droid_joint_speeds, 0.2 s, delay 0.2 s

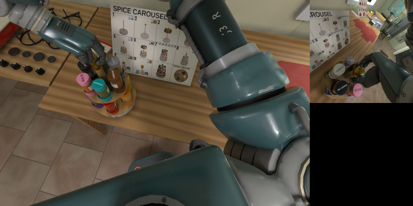R joints 107 -4 -104 76 -64 116 9, 459 78 294, 1 1 -100, -38 -93 -1, 26, tips 13 28 124, 23 70 125, 6 68 125, -10 42 56, -22 42 51. Torso joints 725. Base. Head -17 66. Camera 109 -17 643, 39 -12 -91, -30 -95 0

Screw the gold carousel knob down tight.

[-0.01, 0.00, 0.00, -0.02, 0.01, 0.01, 0.00, 0.89, -0.003, -0.020, 0.005, 0.000, 0.000, 0.000, 0.000, 0.010, 0.004, 0.000, 0.000, 0.000, 0.000, 0.000, 0.000, 0.000, 0.000, 0.000, 0.00, 0.00, 0.00]
